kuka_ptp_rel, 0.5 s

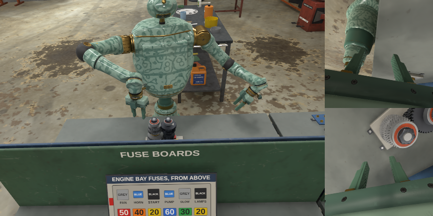R joints 114 42 -124 107 122 -79 116, 439 -217 254, 1 0 -100, 57 82 1, 45. L joints -6 42 17 87 126 -138 -63, 275 431 82, -15 -56 -81, 96 -27 1, 57. Torso joints 456. Base. Camera 1413 -235 1018, -79 12 -60, 18 98 -5

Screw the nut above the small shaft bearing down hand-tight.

R: PTP_REL {A1 -3.91, A2 13.99, A3 -0.86, A4 1.14, A5 -6.91, A6 -0.48, A7 -1.36}
L: PTP_REL {A1 -0.04, A2 0.13, A3 0.02, A4 0.08, A5 0.19, A6 -0.01, A7 0.09}
SET_torso({t1 -0.9})
